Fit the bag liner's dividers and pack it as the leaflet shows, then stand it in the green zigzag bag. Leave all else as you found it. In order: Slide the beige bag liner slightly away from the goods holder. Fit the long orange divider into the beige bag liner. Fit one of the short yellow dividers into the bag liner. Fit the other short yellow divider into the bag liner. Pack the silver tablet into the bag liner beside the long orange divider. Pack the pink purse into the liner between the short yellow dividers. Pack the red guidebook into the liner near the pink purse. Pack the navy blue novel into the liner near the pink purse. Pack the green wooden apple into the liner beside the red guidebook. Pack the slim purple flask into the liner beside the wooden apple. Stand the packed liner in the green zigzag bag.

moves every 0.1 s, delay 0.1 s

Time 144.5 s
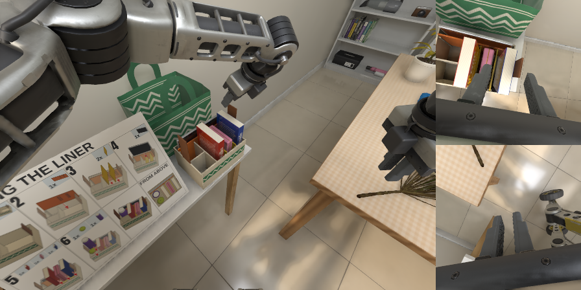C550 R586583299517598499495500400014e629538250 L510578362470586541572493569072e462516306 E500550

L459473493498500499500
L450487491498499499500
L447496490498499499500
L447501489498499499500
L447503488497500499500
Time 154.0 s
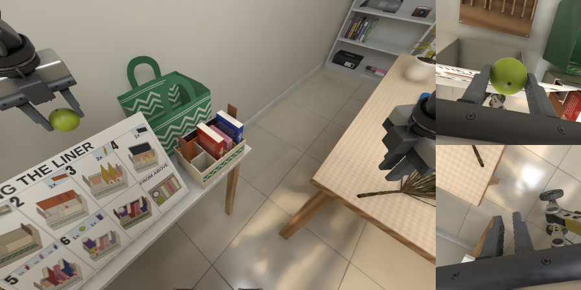C550 R586583299517598499495500400014e629538250 L426568325488598513572500570049e382517271 E500550

L554493513e532482539
L554494511
L554494509
L554496508
L555497507500501499500
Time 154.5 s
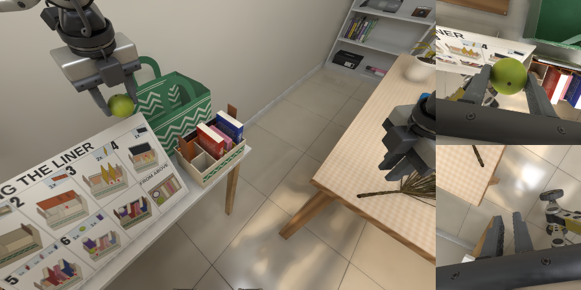C550 R586583299517598499495500400014e629538250 L455565331488598513572500570049e401509291 E500550

L556499505
L555502504e546493522
L551512504
L544524503
L529539502
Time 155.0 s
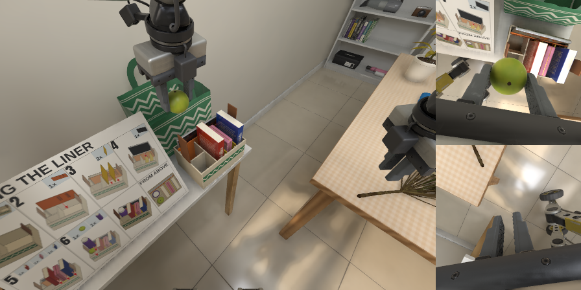C550 R586583299517598499495500400014e629538250 L486569334488599512572500569049e424508303 E500550

L514548501
L504544500
L500534500500501500500
L500518500
L500506500
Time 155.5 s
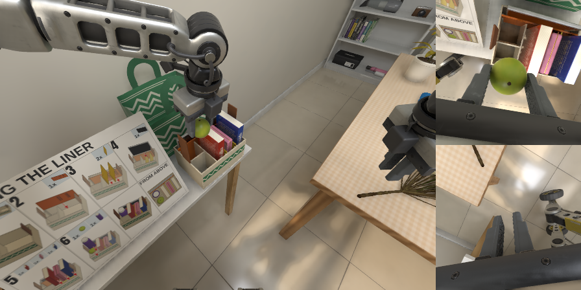C550 R586583299517598499495500400014e629538250 L490589334488599512573500569049e429518306 E500550

hold
hold
L498514500500499500500
L497530500
L498543500
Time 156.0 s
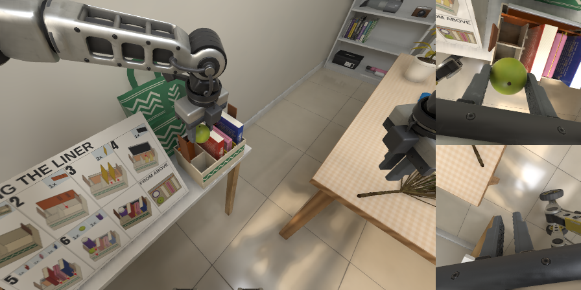C550 R586583299517598499495500400014e629538250 L489595334488599512572500569049e429521307 E500550

L500547500
L500541500
L500530500
L500523500e507510502
L500521500
